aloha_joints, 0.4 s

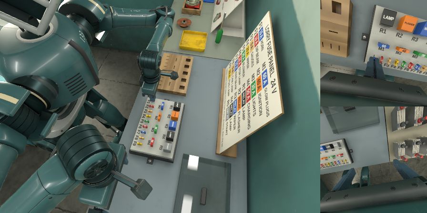R joints 107 73 -77 120 -71 112 -129, 342 -318 250, 0 0 -100, 0 -100 0, 110. L joints 76 33 -82 125 -99 97 -90, 329 80 68, 0 0 -100, -2 -100 0, 4. Torso joints 369. Base. Camera 473 -401 726, -13 55 -82, 98 21 -2
[1.333, 0.569, -1.432, 2.183, -1.729, 1.691, -1.570, 0.03, 1.860, 1.274, -1.344, 2.088, -1.234, 1.955, -2.253, 1.00, 0.369, 0.000, 0.000, 0.000]

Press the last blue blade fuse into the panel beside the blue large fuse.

[1.320, 0.569, -1.442, 2.180, -1.749, 1.678, -1.575, 0.00, 1.860, 1.274, -1.344, 2.088, -1.233, 1.954, -2.253, 1.00, 0.369, 0.000, 0.000, 0.000]
